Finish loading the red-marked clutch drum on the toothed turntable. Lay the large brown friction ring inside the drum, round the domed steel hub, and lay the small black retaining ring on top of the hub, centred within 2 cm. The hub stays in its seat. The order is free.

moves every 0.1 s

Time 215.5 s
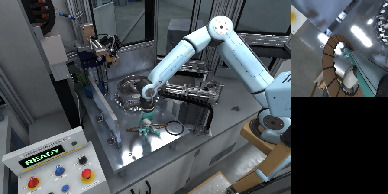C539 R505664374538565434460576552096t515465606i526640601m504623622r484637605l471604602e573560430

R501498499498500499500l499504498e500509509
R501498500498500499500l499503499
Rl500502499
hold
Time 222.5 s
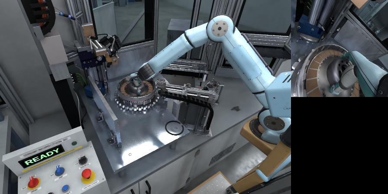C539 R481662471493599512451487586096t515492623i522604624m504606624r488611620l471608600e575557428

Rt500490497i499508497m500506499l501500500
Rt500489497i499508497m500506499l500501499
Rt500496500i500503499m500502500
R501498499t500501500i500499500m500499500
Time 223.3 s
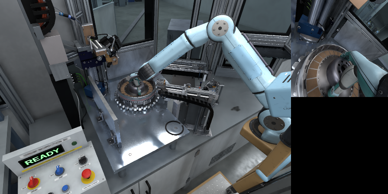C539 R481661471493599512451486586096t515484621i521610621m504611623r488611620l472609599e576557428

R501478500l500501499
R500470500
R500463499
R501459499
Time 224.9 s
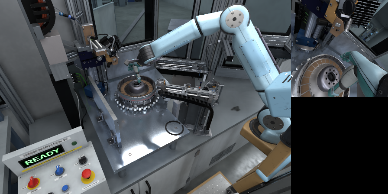C539 R481638471493599512451486586096t515484621i520610622m504599624r488604621l472606601e584548424

Rt500503502i495496502m502440466r501435473l505446500
Rt500503502m502457457r502446453l507436471
Ri498498501m502482470r501473454l504459455
Rr501495477l501487465
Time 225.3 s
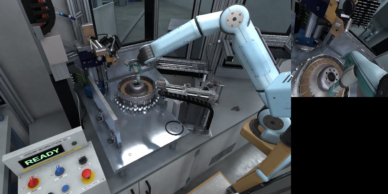C539 R481638471493599512451486586073t515488623i515606624m506545581r489540572l478538569e584548424

Rm501498493l500499487
Rm500499494r501500498l501500498
Rt500504501i500497501r500500496l501501497
R502498493502500502500t500508502i500491502
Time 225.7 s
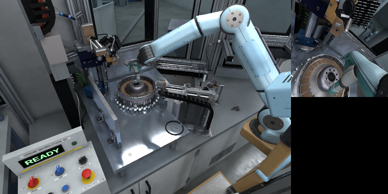C539 R481638471493599512451486586069t515490624i515604624m506543574r490540567l479539561e584548424

R505496484505500503500t500511501i500488502r500500498
R508494471509500505500t500511500i500488499
R511492459512499507500t500509497i500489493
R513492449516499509500t500509492i500490488
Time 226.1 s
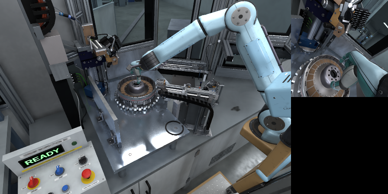C539 R483637462487597522452474584046t516504623i515586621m506543574r490540566l479539560e585543417

R516491441518500511500t500510486i501491485
R518492436519500511500t500510485i501491489
R519493433519500511500t501509490i501491495
R522498434516499510500t501509496i501491499
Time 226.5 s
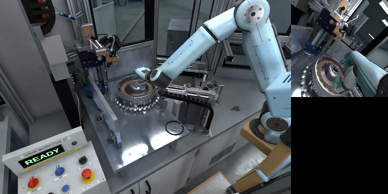C539 R488634442476588542457452576027t516517607i516574608m506543574r490540566l479539560e585537404

R527504436512499508500t501510499i501495500
R532512442t501510500i501495500
R537520447502500501500t500502500i500499500
R540527454497501497500t500501498i501493497m500500499r500500498l500500498
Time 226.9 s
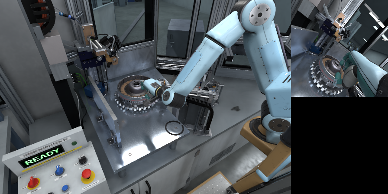C539 R498638423471583548459444572015t517526607i517568608m506543574r490540566l479539560e583536396

R542532459493501495500t500496500i500498500m501500500r500499500l500500499
R543536465489501493500t500501500i500498501m500500501r500500501
R544539470487500492500t500502500i500500501m500500501r500500501l500500501
R544542477485500490500t501511497i502491496m500500498r500501498l500500499
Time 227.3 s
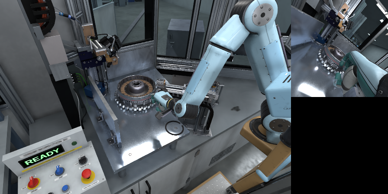C539 R512651411477590538455455578012t517527606i518565608m506543574r490540566l478539559e582535394

R544545485483500489500t500501500i500500499m500501500r500501500l500500501
R540545496481500489500t500500501i499502501m500500501r500500501
R535543505481500489500m500500501r500500501
R529537511483500490500
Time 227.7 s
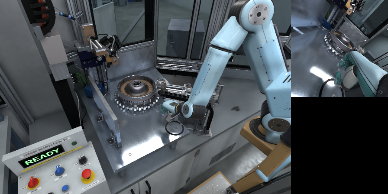C539 R525666409488597519451478584011t517529607i518565608m506543574r490540566l478539560e583536398

R524532512485500491500
R519526511488500493500
R515520509490500494500
R510513506493500496500
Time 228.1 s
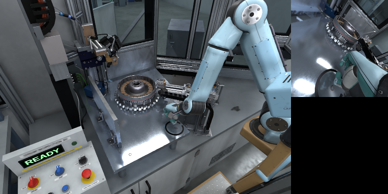C539 R531674412496600507450492586011t517529607i517565608m506543574r490541566l478539560e584538405

hold
R502502501
R501500500
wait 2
R501500500
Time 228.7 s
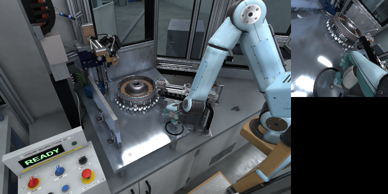C539 R533676413498600503450496587011t517529607i517565608m506543574r490541566l478539560e584539407

R500502501
R499504502500501499500
R499505502
R499506502
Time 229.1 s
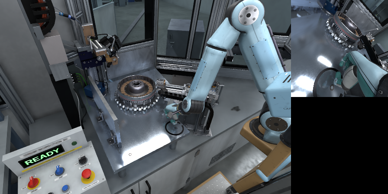C539 R533677414498600503451497587011t517529607i517565608m506543574r490541566l478539560e583540408

R500506501
R500506501
R500506500
R500507500
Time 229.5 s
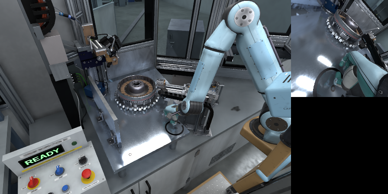C539 R532680414499600503451497587011t517529607i517565608m506543574r490541566l478539560e581541409

R501507499
R501507500e494508508
R501506500
R501507500
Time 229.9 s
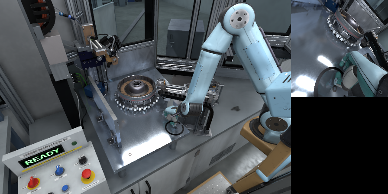C539 R532682414499600503451497587011t517529607i517565608m506543574r490541566l478539560e579544411

R500505499
hold
R500499500
hold
Rt501499500
R501499499
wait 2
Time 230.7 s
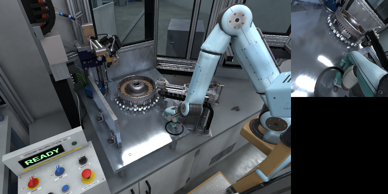C539 R532683414499600503451497587011t518528606i517565608m506543574r490541566l478539560e578545412

Rt500502500i500498500
Rt500505500i501495500
hold
Ri501495500
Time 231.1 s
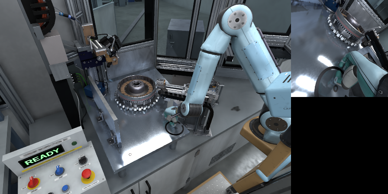C539 R532683414499600503451497587005t518532606i518561608m506543574r490541566l478539560e578545412

R500500499i500495500
Rt499502500i500495500
Rt499502500i500495500
Rt500503500i501495500
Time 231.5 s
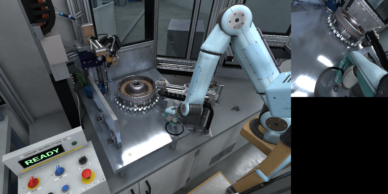C539 R532683414499600503451497587000t517535606i519555608m506543574r490541566l478539560e578545412

Rt500503500i500500501
Rt500500499i500499499l501500499
Rt501502498i501497498m500500498r500500498l501500498
Rm500500497r500500497l501500497
Rt501503499i501496498m500500497r500500497
Rm500500497r500500497l500500497
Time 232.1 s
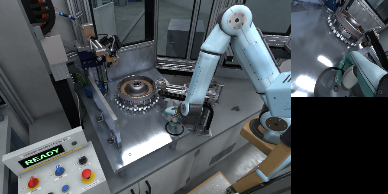C539 R532683414499600503451497587000t518535606i520554607m506543571r490540563l479539557e578545412

Rm500500497r500500497
Rm500500497r500500497l500500498
Rm500500497l500501498
hold
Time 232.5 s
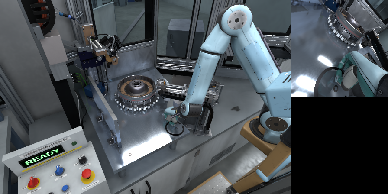C539 R532683414499600503451497587000t518535606i520554607m506543567r490540560l479540554e578545412

Rm500501498r500501499
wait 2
R501497500
R501494500
R501490500t500504499r499501499
